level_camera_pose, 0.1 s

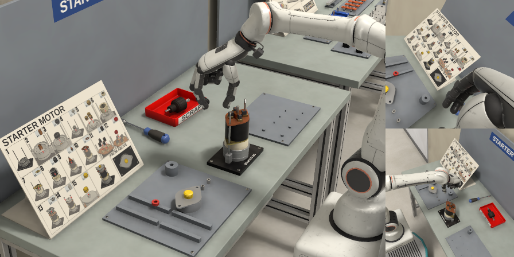R 68 861 1589, 1 100 1, -99 1 12, 39, tips 21 36 177, 34 96 178, 9 96 178, -14 57 94, -30 55 85. Base. Camera 1109, 0 51 86, 100 0 0
R517715647501600501401501512039t500500500i500500500m500500500r500500500l500500500 B500500500

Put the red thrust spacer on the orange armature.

R509715638500600500400500496035t500501500i500497500m500497500l500500499
